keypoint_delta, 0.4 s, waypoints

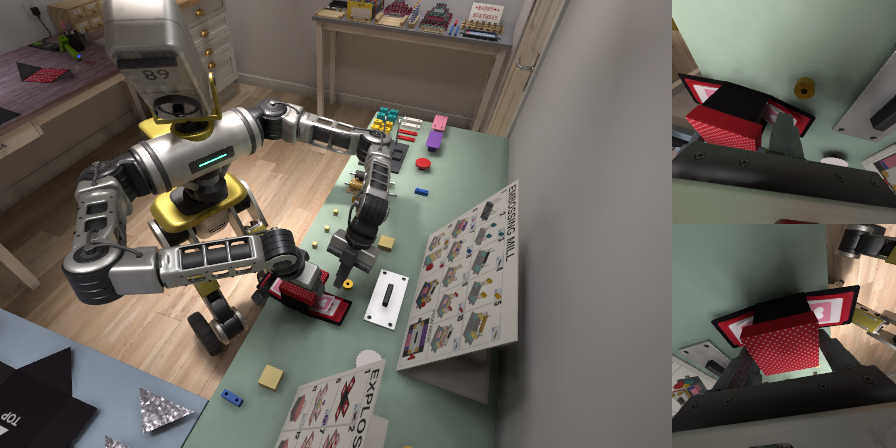R -63 694 465, 14 95 28, -90 0 44, 86. L 25 720 489, -32 90 -30, 87 16 -46, 0. Base. Camera 774, 2 72 69, 100 -2 0

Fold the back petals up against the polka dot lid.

R500500500496500502504500498 L526492437513516562505511565 B500500500
